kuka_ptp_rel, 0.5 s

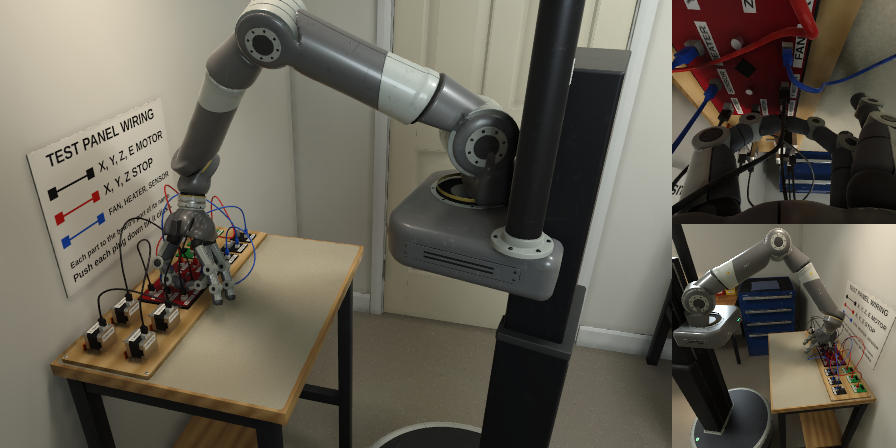R joints -28 58 -26 93 -100 -63 -31, 611 204 44, -9 40 -91, -97 -22 0, 4, tips 0 -15 159, 30 95 176, 0 12 161, -30 95 176. Torso joints 844. Base. Camera -155 898 694, 43 -78 -45, -88 -48 -1

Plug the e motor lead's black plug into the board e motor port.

PTP_REL {A1 0.14, A2 0.49, A3 0.09, A4 -0.14, A5 0.11, A6 0.21, A7 -0.37}
GRIP(0.0)
